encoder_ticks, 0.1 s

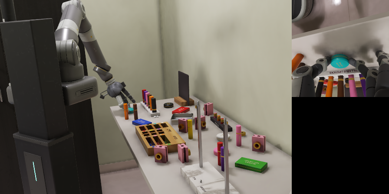R joints -39 57 -13 98 -43 33 22, 617 162 27, 26 -37 -89, 83 55 2, 50, tips 0 -39 175, 30 106 170, 0 34 178, -30 106 171. Torso joints 824. Base. Camera -909 -1161 593, 77 59 -24, 59 -80 -8
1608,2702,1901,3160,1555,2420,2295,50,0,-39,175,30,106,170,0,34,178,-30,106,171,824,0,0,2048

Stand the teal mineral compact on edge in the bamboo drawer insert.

1614,2653,1905,3184,1554,2438,2267,35,0,-26,173,30,98,175,0,17,173,-30,99,175,825,0,0,2048
